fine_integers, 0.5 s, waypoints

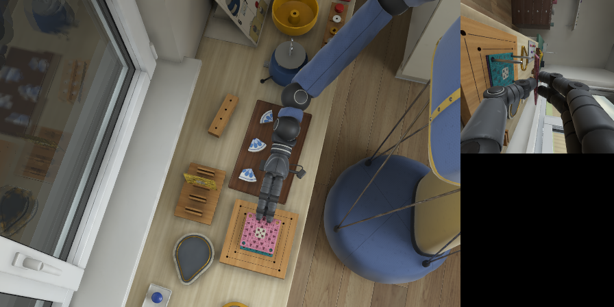R 525 240 123, 11 98 -15, 1 14 99, 0, tips 0 -12 176, 15 10 178, -15 10 178. Camera 506 577 1625, 9 -32 -94, -99 -15 -5
52513,24027,12315,1254,23172,20012,0,0,-1192,17574,1517,997,17769,-1517,1008,17803

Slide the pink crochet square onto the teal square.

52749,23963,11549,1305,23003,20267,0,0,-411,17256,1517,386,17549,-1517,363,17517
